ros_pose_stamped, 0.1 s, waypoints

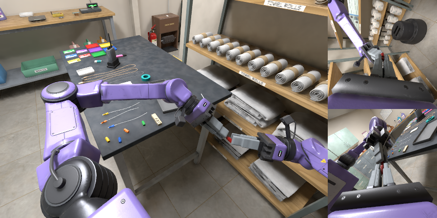R 481 140 138, -54 84 -2, 73 46 -51, 11. L 462 180 147, 24 -86 -45, -4 45 -89, 8. Camera 105 62 554, 49 55 -68, 75 -66 0
right_pose: {position: {x: 0.4812, y: 0.1403, z: 0.1378}, orientation: {x: -0.495, y: -0.517, z: -0.161, w: 0.680}}
right_gripper: {position: 0.0110}
left_pose: {position: {x: 0.4624, y: 0.1802, z: 0.1468}, orientation: {x: -0.080, y: 0.847, z: -0.517, w: 0.090}}
left_gripper: {position: 0.0082}

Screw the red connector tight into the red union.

right_pose: {position: {x: 0.4807, y: 0.1400, z: 0.1383}, orientation: {x: -0.492, y: -0.516, z: -0.162, w: 0.682}}
right_gripper: {position: 0.0059}
left_pose: {position: {x: 0.4618, y: 0.1800, z: 0.1465}, orientation: {x: -0.079, y: 0.848, z: -0.516, w: 0.090}}
left_gripper: {position: 0.0181}
